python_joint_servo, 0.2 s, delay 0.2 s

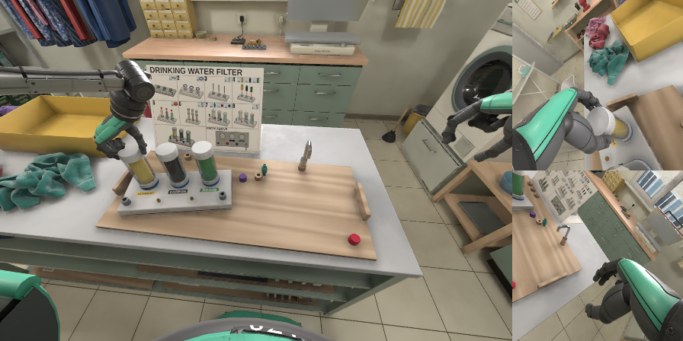R joints 84 89 -71 107 102 -63 -14, 458 -376 1131, 2 1 -100, 86 50 2, 44, tips 15 17 124, 24 76 125, 7 76 126, -10 40 66, -21 39 60. L joints 118 57 -129 97 78 -100 141, 458 411 1030, 1 0 -100, 27 -96 0, 51, tips 17 -14 124, 24 -80 125, 6 -80 125, -10 -41 58, -22 -41 53. Torso joints 337. Base. Head 7 45. Camera 99 10 1393, 67 9 -74, 12 -99 -1
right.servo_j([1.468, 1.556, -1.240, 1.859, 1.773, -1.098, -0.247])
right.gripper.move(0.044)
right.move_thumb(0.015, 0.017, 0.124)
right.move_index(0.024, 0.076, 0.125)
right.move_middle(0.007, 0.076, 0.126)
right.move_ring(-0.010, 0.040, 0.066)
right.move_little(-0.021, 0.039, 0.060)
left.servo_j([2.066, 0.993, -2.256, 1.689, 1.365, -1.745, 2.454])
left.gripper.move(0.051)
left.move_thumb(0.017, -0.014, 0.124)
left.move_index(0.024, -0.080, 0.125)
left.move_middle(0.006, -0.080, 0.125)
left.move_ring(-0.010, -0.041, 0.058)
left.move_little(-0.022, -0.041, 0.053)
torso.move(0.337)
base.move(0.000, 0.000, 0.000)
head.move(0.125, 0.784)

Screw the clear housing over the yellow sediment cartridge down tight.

right.servo_j([1.468, 1.557, -1.240, 1.861, 1.772, -1.098, -0.245])
right.gripper.move(0.045)
right.move_thumb(0.015, 0.016, 0.124)
right.move_middle(0.006, 0.076, 0.126)
right.move_little(-0.022, 0.039, 0.060)
left.servo_j([2.070, 1.001, -2.258, 1.702, 1.350, -1.737, 2.436])
left.gripper.move(0.056)
left.move_thumb(0.015, -0.011, 0.125)
left.move_index(0.024, -0.083, 0.125)
left.move_middle(0.006, -0.083, 0.125)
left.move_ring(-0.010, -0.040, 0.059)
left.move_little(-0.022, -0.041, 0.054)
